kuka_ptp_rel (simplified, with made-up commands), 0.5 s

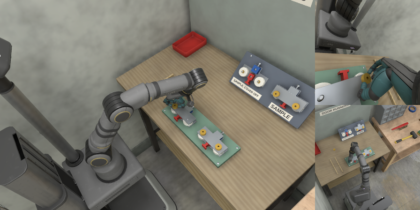R joints 24 27 15 78 19 102 -134, 434 -25 42, 0 0 -100, -56 83 0, 16, tips 14 19 90, 14 59 92, 5 37 62. Torso joints 386. Base. Camera 102 -608 891, 25 59 -77, 80 -57 -17

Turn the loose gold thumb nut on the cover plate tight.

PTP_REL {A1 0.01, A2 0.11, A3 0.03, A4 -0.21, A5 0.04, A6 0.25, A7 0.09}
GRIP(9.6)
SET_thumb({thumb_x 0.6, thumb_y 4.2, thumb_z 0.0})
SET_index({index_x -0.1, index_y -4.7, index_z 0.4})
